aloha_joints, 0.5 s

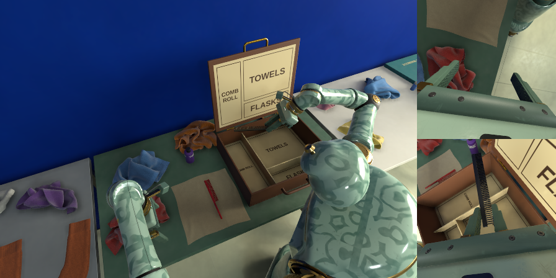R joints 116 93 -71 138 -102 81 -9, 451 -294 180, 53 37 -77, 57 -82 0, 23. L joints 130 44 -98 76 164 -130 -42, 579 275 177, -16 -16 -97, -82 57 4, 110. Torso joints 157. Base. Camera 252 423 924, 39 -53 -75, -84 -55 -5
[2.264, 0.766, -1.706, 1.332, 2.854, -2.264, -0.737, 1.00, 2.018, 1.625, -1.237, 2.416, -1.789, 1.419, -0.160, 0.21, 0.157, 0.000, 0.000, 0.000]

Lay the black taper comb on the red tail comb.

[2.264, 0.767, -1.706, 1.332, 2.855, -2.264, -0.737, 1.00, 2.069, 1.125, -1.337, 2.430, -2.289, 1.640, 0.506, 0.15, 0.157, 0.000, 0.000, 0.000]
